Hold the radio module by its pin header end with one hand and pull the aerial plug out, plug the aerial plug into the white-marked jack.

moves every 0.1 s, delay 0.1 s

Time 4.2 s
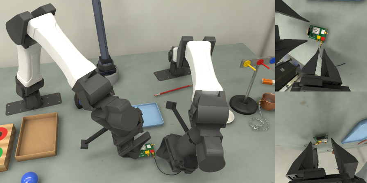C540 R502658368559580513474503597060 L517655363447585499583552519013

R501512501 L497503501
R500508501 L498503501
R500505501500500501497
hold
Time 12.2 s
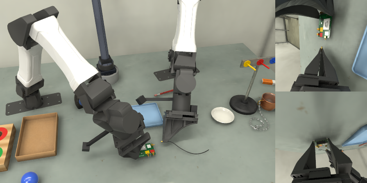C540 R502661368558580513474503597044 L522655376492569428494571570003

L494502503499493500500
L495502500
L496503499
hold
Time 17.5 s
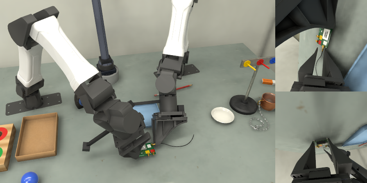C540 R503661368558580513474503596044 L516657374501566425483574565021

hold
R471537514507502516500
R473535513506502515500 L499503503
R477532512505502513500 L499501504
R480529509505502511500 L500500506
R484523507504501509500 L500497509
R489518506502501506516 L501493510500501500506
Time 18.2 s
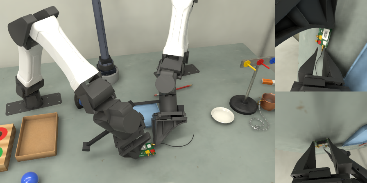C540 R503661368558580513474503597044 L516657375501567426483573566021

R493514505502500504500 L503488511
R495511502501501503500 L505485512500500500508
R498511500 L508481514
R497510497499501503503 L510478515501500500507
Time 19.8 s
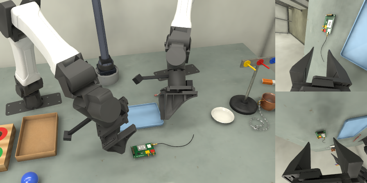C540 R491646366558581513474503597073 L523641386501567426483573566045

hold
hold
hold
hold
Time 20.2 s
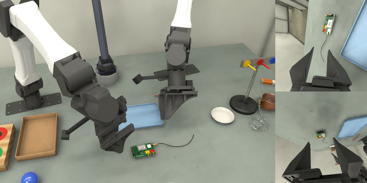C540 R490646365557581513474502597073 L523641386501567426483573566045

hold
hold
hold
hold
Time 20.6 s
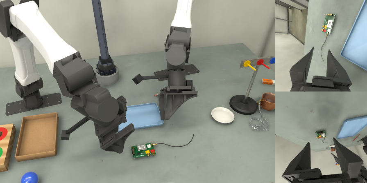C540 R490646365557581513474502597073 L523641386501567426483573566045

done
